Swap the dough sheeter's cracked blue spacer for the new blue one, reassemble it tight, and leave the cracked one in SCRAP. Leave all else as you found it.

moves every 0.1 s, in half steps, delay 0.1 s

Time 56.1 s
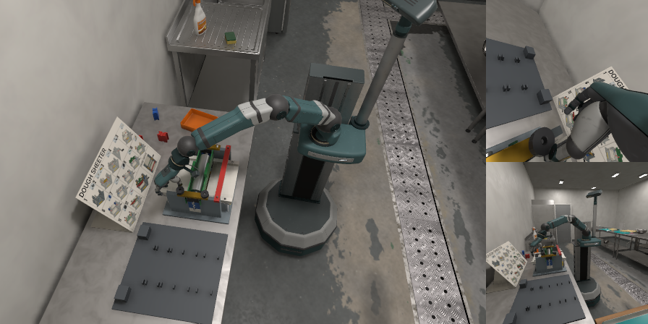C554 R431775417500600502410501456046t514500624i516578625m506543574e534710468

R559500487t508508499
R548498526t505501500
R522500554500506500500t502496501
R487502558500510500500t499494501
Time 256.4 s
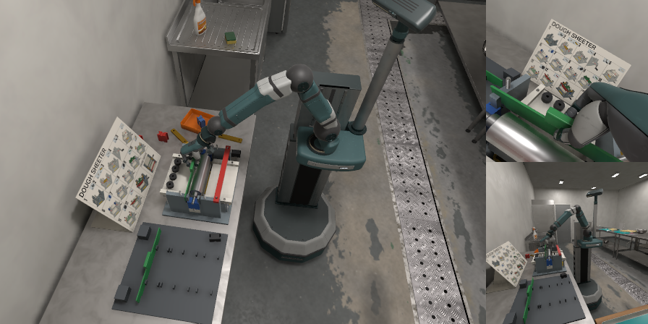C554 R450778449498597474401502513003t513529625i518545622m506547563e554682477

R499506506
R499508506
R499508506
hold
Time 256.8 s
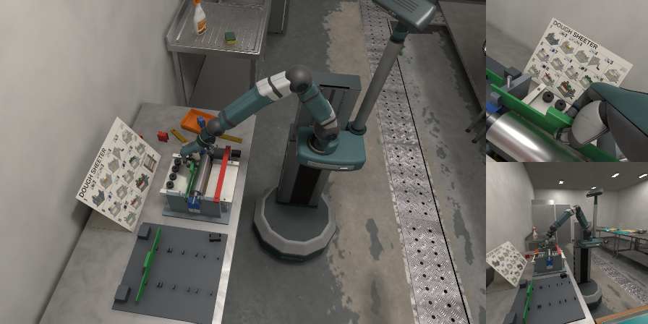C554 R450779449499597475401502512003t514529625i518545622m506547563e553683477

hold
hold
R498506508
R496510507
R495512509
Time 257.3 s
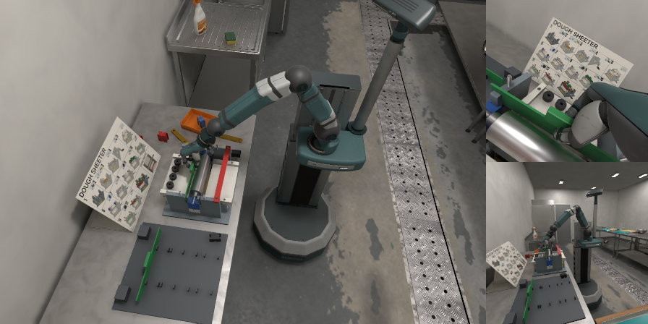C554 R450780449499597475401502513003t514529625i518545622m506547563e553683477

R497512510
R499512511
R497514510
R498514508
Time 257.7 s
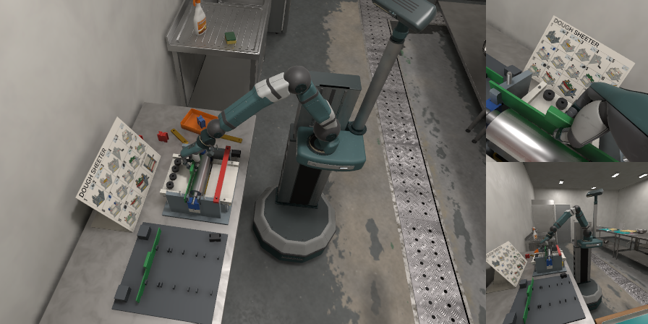C554 R450782449499597475401502512003t515529625i518545622m506547564e552683477

R498510508
R498508508
hold
hold
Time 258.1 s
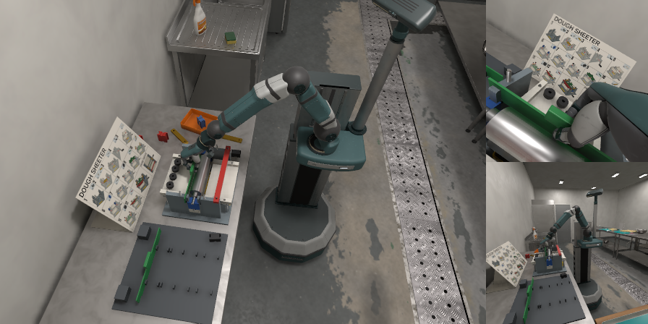C554 R450784449499597475401502513003t515529625i518545622m506547564e551684477

hold
Rt501514496i500502500m500498500
Rt500507498i498510502m500497504
Rt500499499i498519503m500496509
Rt500496499i498521503m500497507
Rt500496500m500499505
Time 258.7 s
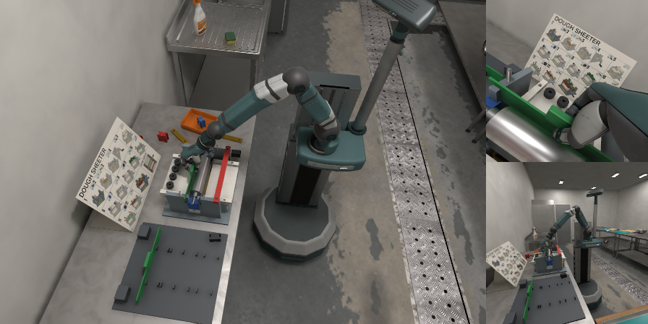C554 R450784449499597475401502513008t516528624i516558624m506544569e551684477

Rt499496500i499507501m500500504
Rm500500504
Rm500499504
Rt498497500m500499503
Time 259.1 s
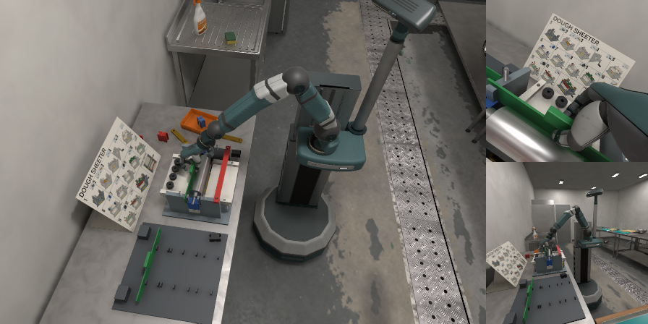C554 R449784450498597475401501513016t516526624i515568625m506544574e551684477

hold
hold
R503498499
R504498500t498498501
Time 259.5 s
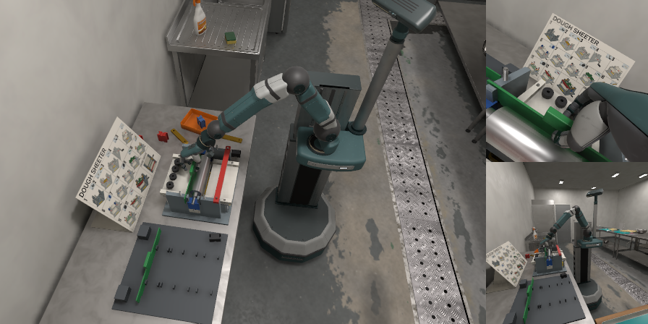C554 R449784450498597475401501513017t516525624i515569626m506543576e551684477

R507498499t498498501
R507496499500498500500t498498501m500500499
R510494499
R510492499
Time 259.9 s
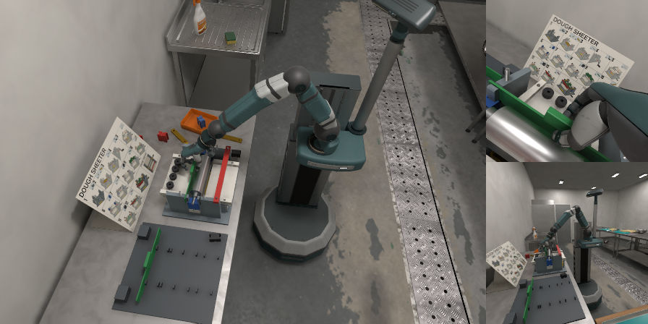C554 R450783450498597475401501512016t515526624i515569626m506543576e552683477

R510490499m500500498
R507484499
R506478501t501501500
R504472502
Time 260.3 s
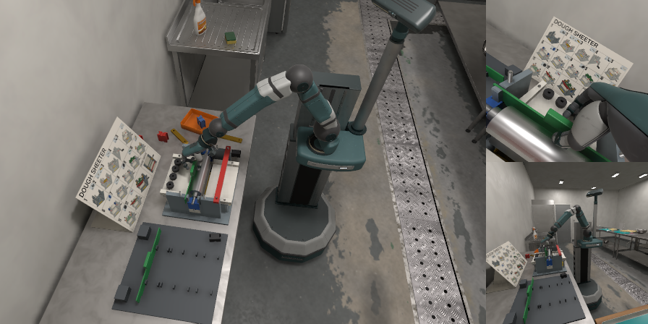C554 R452780449498597475401501512018t514523625i515568626m506544575e554682477

R500470500
R498470499
R500476500
R502484501
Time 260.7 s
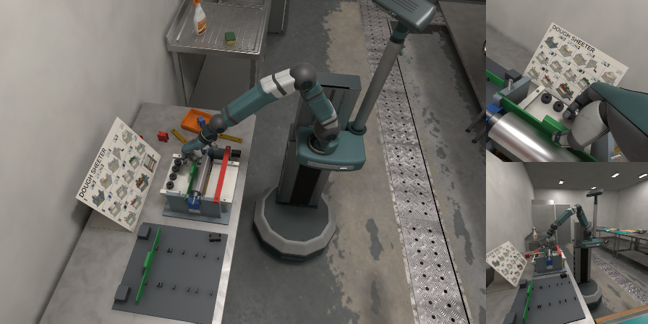C554 R452774449498597475401501512017t515524625i515568625m506544574e557680478

R500492500
hold
hold
hold
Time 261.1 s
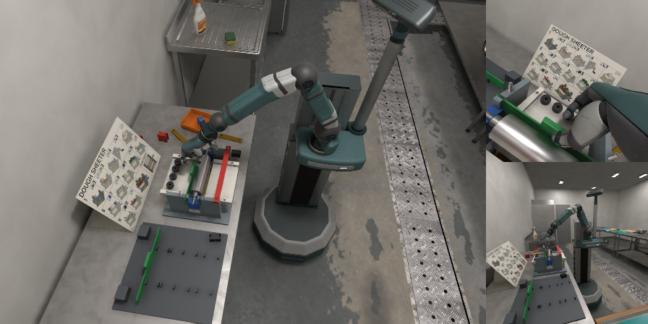C554 R452773449498597475401501512017t515524625i515568625m506544574e558680478

hold
R480494498
R457488495499500502500
R433482488
